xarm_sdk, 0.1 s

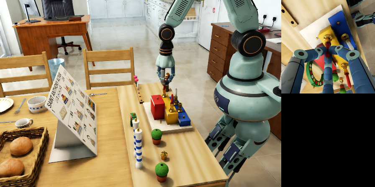R 342 -74 176, 1 0 -100, -49 87 0, 5, tips 0 -12 146, 9 5 146, -8 5 147. Base. Camera 636 922 663, -15 -87 -47, -98 18 -2
arm.set_servo_cartesian([342.4, -74.4, 176.0, -179.9, 0.3, -150.4])
arm.set_gripper_position(28)
arm.move_thumb(0.0, -11.6, 145.9)
arm.move_index(9.1, 4.6, 146.5)
arm.move_middle(-8.0, 4.6, 146.6)
base.move(0.0, 0.0, 0.0)

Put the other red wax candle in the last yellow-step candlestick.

arm.set_servo_cartesian([342.4, -74.4, 167.0, -179.9, 0.3, -150.4])
arm.set_gripper_position(0)
arm.move_thumb(0.0, -4.3, 142.3)
arm.move_index(-0.3, -1.3, 141.2)
arm.move_middle(2.8, -1.5, 140.5)
